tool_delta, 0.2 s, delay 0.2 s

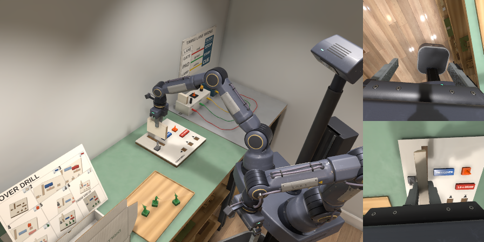R -24 1081 1403, 1 100 -1, 54 0 84, 19. L 291 915 642, 0 100 0, -42 0 91, 110. Base. Camera 1236, 6 60 80, 100 -10 0

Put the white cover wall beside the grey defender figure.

R509508531499501506482 L500500500500500500500 B500500500
